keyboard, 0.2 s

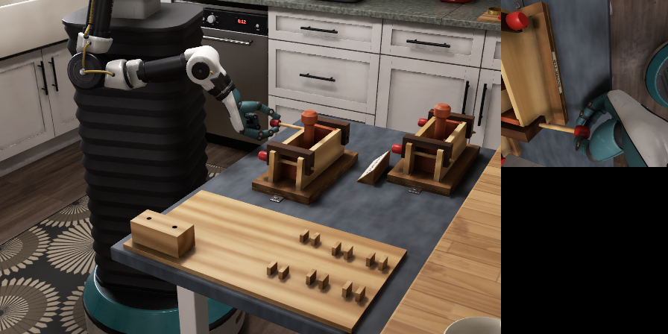R 51 570 1428, 96 24 13, -19 94 -28, 14, tips 14 31 124, 23 60 125, 6 60 125, -10 43 56, -22 42 51. Base. Camera 638, -1 43 90, 100 1 0

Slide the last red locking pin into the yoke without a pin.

> d14 s9 q1 x14
